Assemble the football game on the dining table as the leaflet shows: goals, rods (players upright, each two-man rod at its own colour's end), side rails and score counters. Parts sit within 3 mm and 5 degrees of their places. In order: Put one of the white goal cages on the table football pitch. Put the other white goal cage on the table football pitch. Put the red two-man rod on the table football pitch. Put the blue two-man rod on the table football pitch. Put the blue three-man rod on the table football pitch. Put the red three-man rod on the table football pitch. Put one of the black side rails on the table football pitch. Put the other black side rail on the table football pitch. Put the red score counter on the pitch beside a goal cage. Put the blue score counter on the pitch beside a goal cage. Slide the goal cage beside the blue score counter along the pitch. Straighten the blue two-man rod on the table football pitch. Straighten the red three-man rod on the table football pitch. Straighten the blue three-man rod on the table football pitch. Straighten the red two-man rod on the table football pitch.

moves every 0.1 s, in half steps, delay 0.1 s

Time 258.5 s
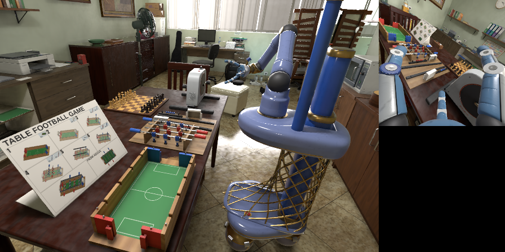C527 R569582603411507454455508589142t500418647i571541647m429541647e640517579

hold
B501503501
B503513503
B507525506
B510537510
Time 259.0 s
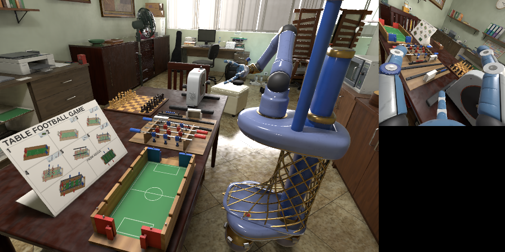C527 R566582600412507453454508588142t500418647i571541647m429541647e638517577

B513546513
B515554514
B516560515
B516563516
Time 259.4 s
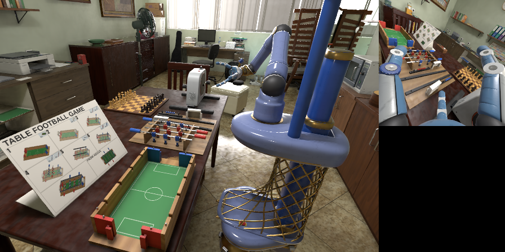C527 R547582578414507450450508586142t500418647i571541647m429541647e619517556

B516562517
B516560516
B515554514
B512545511
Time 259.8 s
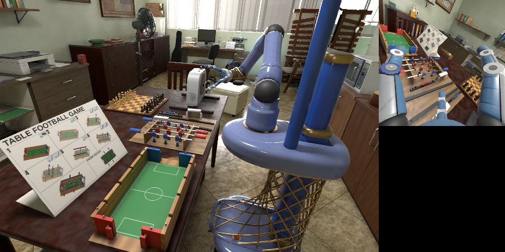C527 R531582555416507446447508584142t500418647i571541647m429541647e606517540

B509534509
B506522506
B503510503
hold
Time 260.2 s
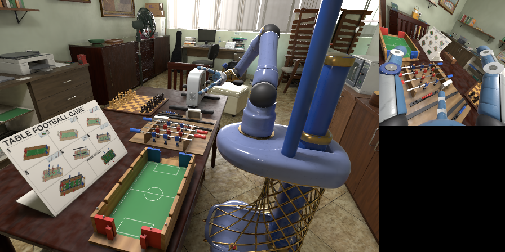C527 R522582542417507444445508583142t500418647i571541647m429541647e596517527

hold
hold
hold
hold
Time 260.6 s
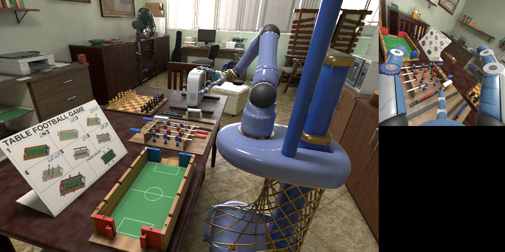C527 R522582542417507444445508583142t500418647i571541647m429541647e595517526

E498500
E482499
E452497
E418495
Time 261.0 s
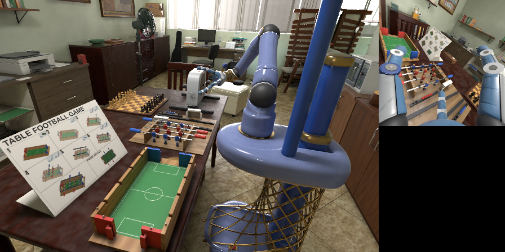C527 R522582543417507444445508583142t500418647i571541647m429541647e595517526

E392494
E382493
E392494
E419495
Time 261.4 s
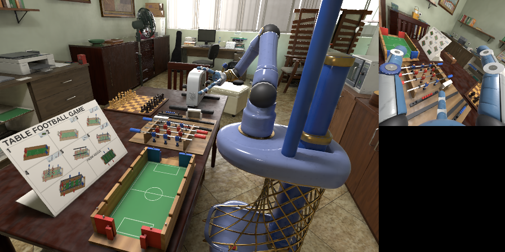C527 R522582543417507444445508583142t500418647i571541647m429541647e595517526

hold
hold
hold
hold
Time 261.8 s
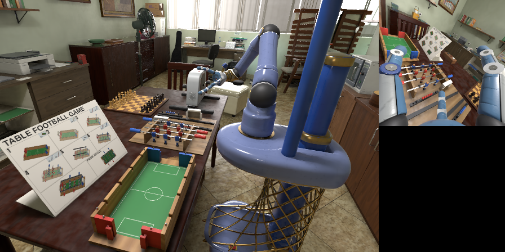C527 R522582543417507444445508583142t500418647i571541647m429541647e595517526

hold
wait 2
R497500511500498487500t500505500i496498500m504498500
R493502522498496470500t500510500i491495500m509495500
R490502532497492454500t500511500i490494500m510494500
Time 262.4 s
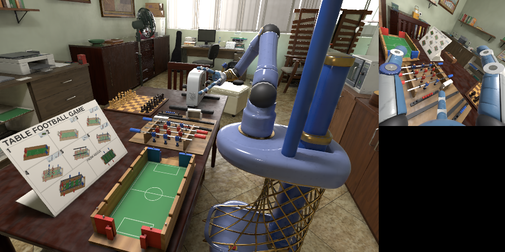C527 R522582543418510444445510583142t500420647i570540647m430540647e594517526

R487504540496490444500t500509500i491495500m509495500
R485508546498494436500t500507500i491495500m509495500
R482514548502498434500t500505500i491495500m509495500
R482520548506500434500t500505500i491495500m509495500
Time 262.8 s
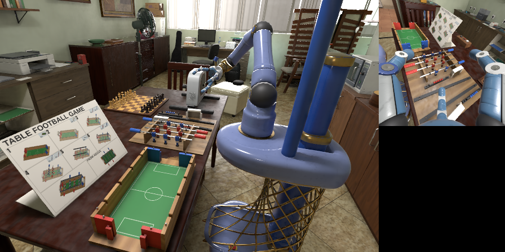C527 R520584553433542439450536579113t500434647i555532647m445532647e581514525

R483526549511504434500t500506500i491495500m509494500
R483532549518510435500t500508500i491494500m509494500
R481538550524514438500t500508500i491494500m510494500
R481546550531516442500t500508500i490494500m510495500
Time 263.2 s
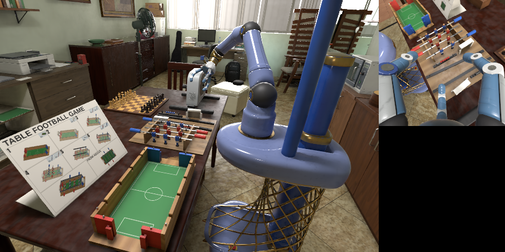C527 R517591563459573446474547584091t500442647i544525647m456525647e567516526

R481556550537518445500t500508500i490494500m510494500
R481564550542522451500t500508500i490495500m509495500
R481572550546524458500t500509500i495497500m505497500
R484588544543522466500t500512499i496498499m504498499
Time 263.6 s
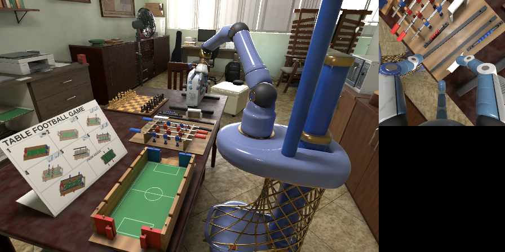C527 R514602573482593468499532595069t500451647i534519647m466520647e557516523

R488596533538516474500t500502499
R492586520526510485500t500506499i489494497m511494497
R497568508512504494500t500502500i499500500m501500500
R501544502t500504501i502501501m498501501
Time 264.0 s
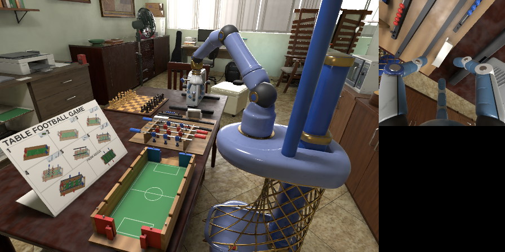C527 R511621581498600493515507599055t500459646i528516646m472517646e546520521

R502526499502500499500t500502500i501500500m499500500
R500510500t500503500i502501500m498501500
R500504500
R500502500m498501501
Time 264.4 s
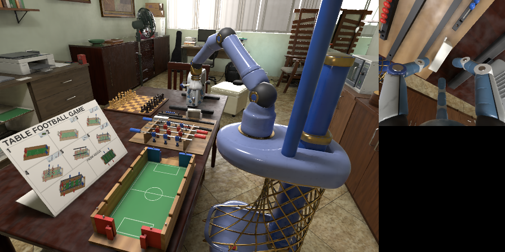C527 R512627582499600495515505599052t500464646i529517646m471517646e544522523

hold
hold
R501522497
R503544496
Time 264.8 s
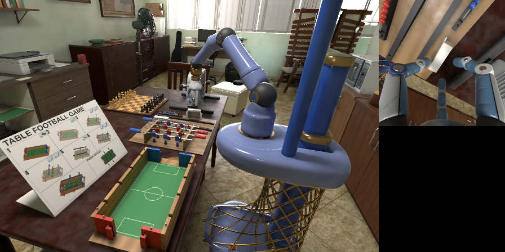C527 R512628582499600495515505599053t500465646i530517646m470517647e544523523

R503552496
R502544499
R501532497
R500520500500500500500
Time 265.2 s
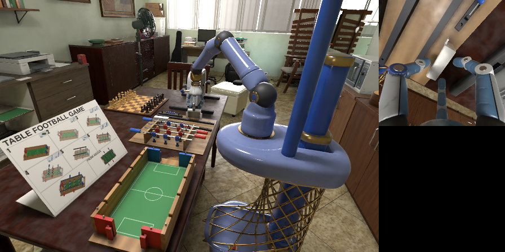C527 R512637581500600495515505599053t500465646i530517646m470517647e543527525

R500510500
hold
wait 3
Rt500505500i496498501m505497500
Rt500511500i491495501m510494500
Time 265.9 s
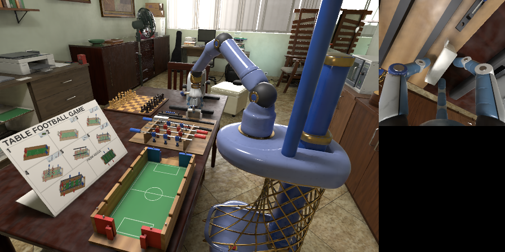C527 R512640581500600495515505599053t500465646i530517646m470517647e542528526

Rt500512500i490494500m511494500
Rt500502500i497498499m503498499
Rt500504498i494496497m507496497
Rt500509496i489493495m511492494
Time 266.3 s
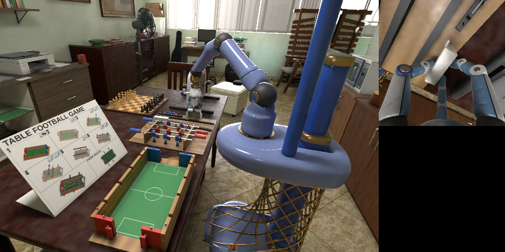C527 R512640581500600495515505599036t500473647i522513647m478513647e542528526

Rt500513495i487492494m513491494
Rt500511496
R500488500t500513495i491492495m509492495
R500466500i493493496
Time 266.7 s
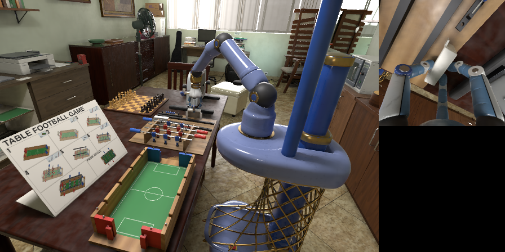C527 R512640581500600495515505599025t500474646i514511643m486511644e542528526

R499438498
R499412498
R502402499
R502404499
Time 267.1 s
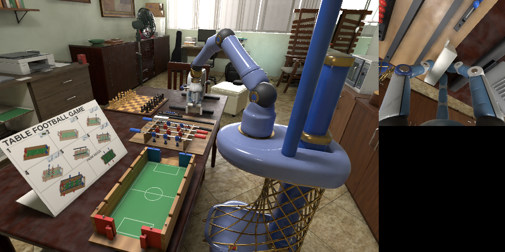C527 R512628581499600495515505599024t500474646i513511643m487511643e544522522

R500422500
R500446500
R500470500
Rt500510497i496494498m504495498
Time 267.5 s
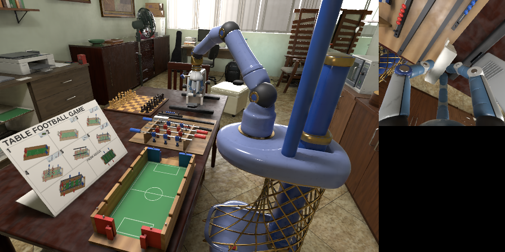C527 R512611581499600495515505599010t500483643i509507641m491506641e547515517

Rt500504500m503498500
Rt500492505i510506507m489507507
hold
hold
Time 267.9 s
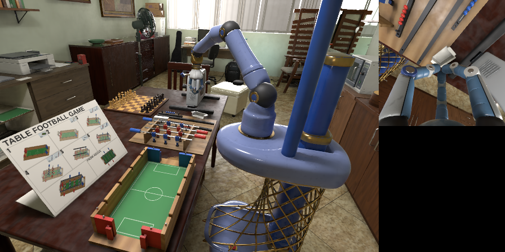C527 R512610581500600495515505599007t500486643i509505642m491505642e547515517

Ri504502501
hold
R505502502498504501500t500495500i505502500m496502500
R517508507492514502500t500490500i509505500m491505500
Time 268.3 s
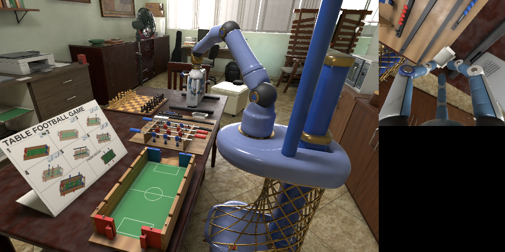C527 R512610581499600495515505599026t500479647i518510646m482511647e547515517

R530516514482524505500t500486500i513508500m487507500
R543524518475536508500t500484500i515509500m485509500
R546542519475536508500t500483500i516509500m484509500
R534564514483526506500t500483500i516509500m484509500
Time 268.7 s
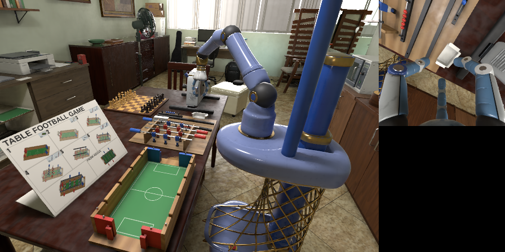C527 R520615584492598480537521591066t500458647i535520647m465520647e551522526

R515580508490514503500t500483500i516509500m484509500
R505586502t500483500i516509500m484509500
R500576500t500483500i516509500m484509500
R500556500t500486500i513508500m487508500
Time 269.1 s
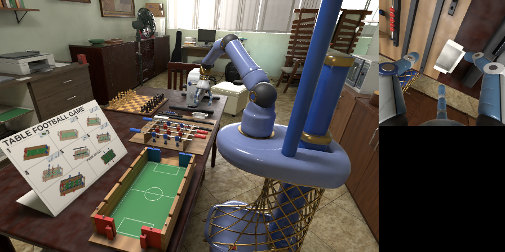C527 R522633585490597476542526587111t500436647i555532647m445532647e551531532

R500536500t500490499m492505499
R500522500
R500510500t500498500
R500504500
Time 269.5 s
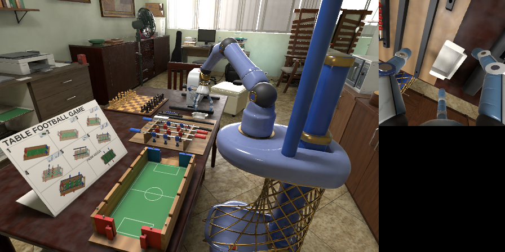C527 R522638585490597477542526587130t500426646i563536647m437536647e550534534

R500502500t500501500
hold
hold
R500518496504494495500
R501538493509490491500
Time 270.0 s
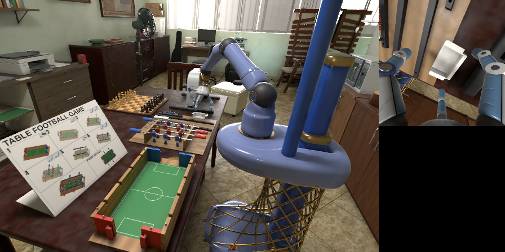C527 R522639585490597477542525587129t500427646i563536647m437537646e550534534

R498548492508492494500
R499546494
R500538496
R498530496
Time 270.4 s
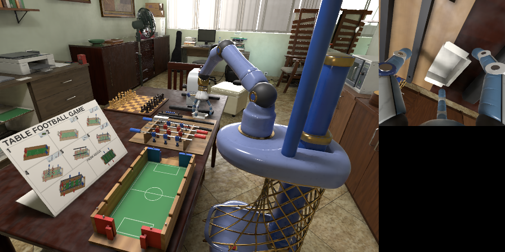C527 R522649584494598481539520590129t500427646i563537647m437537646e547538534

R499516498
R499508498
hold
R500502500
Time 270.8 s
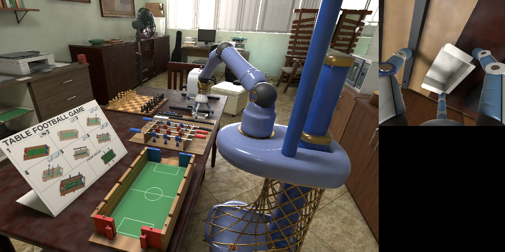C527 R522652583494598481538520590129t500427646i563537647m437537646e547539535

hold
hold
R500500500499500498500t500503500i499499499m503498500
Rt500508500i494496499m508495500
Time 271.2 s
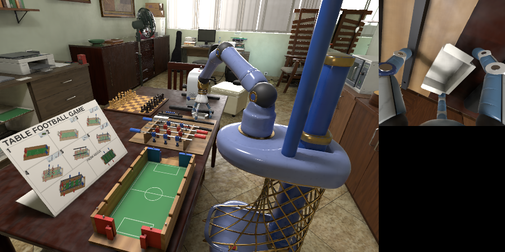C527 R522652583494598481538520590129t500427646i563536647m437537646e547539535

Rt500511500i490494500m511494500
Rt500509500i489494500m509494500
Rt500506500i495497500m505497500
Ri499500500m501499500
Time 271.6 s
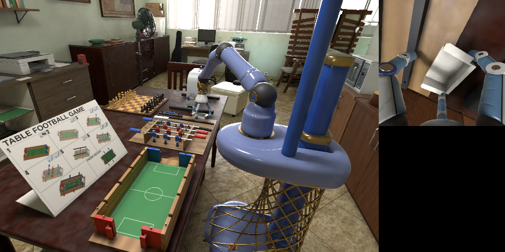C527 R522652583495598481539520590105t500439646i553530646m448530646e546540535

Rt500496501i495497501m506497501
Rt500500501i488494500m512493500
Rt500507501i482490500m518490499
hold
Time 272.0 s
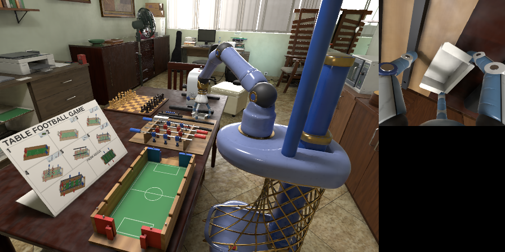C527 R522652583495598481539520590101t500439647i551527647m450526647e546540535

Rt500504500i485494499m515495499
Rt500498499i500504500m499505500
Ri500505500m498506500
Ri499506500m499507500
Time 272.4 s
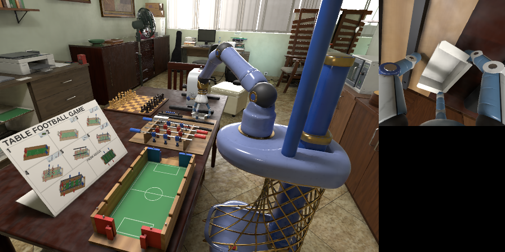C527 R522652583495598481539520590098t500444647i552526647m449525647e546540535

Ri498505500m501505500
Ri497503500
Rm502502500
Rm503500500
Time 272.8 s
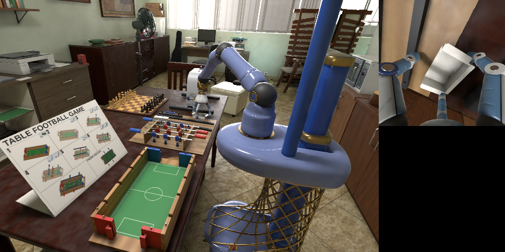C527 R522652583495598481539520590103t500443647i551531647m448531646e546540535

R500498500i497499500
R500480500m504499500
R500454500i497498500m504498501
R499422498
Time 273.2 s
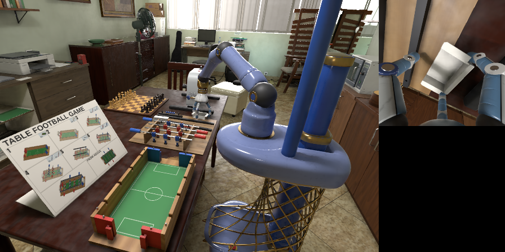C527 R522649583495598481539520590102t500443647i551531647m448532646e546539535

R500394500i496498500m504497501
R500378496m504497500
R499374489i496498500m505498500
R490398458500500500500m505498500
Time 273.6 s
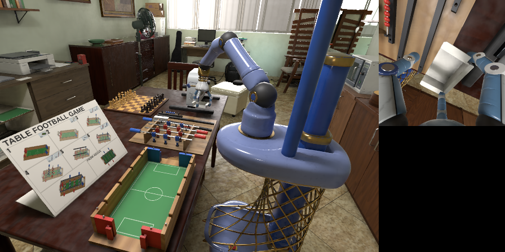C527 R522627583495598481539519590101t500443647i551530646m449529647e548527528

R479436419502498499500i495498500
R467468389
R464488377501500497500m505499500
R465498374501500497500
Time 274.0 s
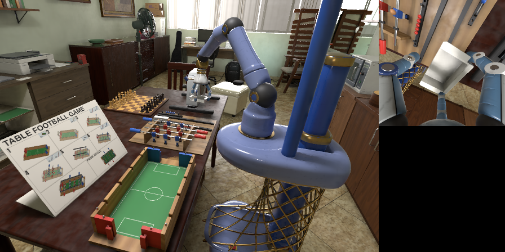C527 R517615565495598483538518591100t500443647i551529646m449529647e549512514

R465500374502500499500m506499499
R465500374502498499500i494499500e509460435
R465500374502498499500
R466500376502500499500
